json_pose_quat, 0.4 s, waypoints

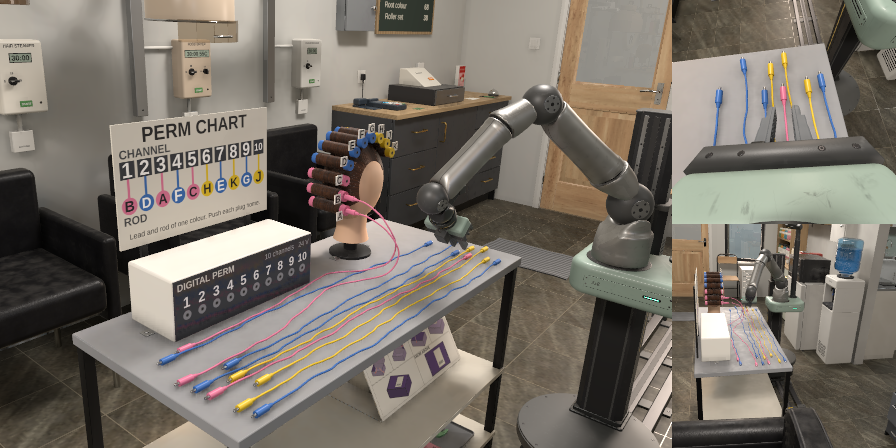R 329 -340 863, -71 2 -70, 3 100 0, 22. Base. Camera 1755 364 1429, -74 -59 -32, -63 77 4
{"arm": {"position": [0.329, -0.340, 0.863], "rotation": [0.385, -0.014, -0.923, -0.005], "gripper": 0.022}, "base": [0.000, 0.000, 0.000]}

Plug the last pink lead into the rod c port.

{"arm": {"position": [0.235, -0.344, 0.829], "rotation": [0.382, -0.005, -0.924, -0.003], "gripper": 0.000}}
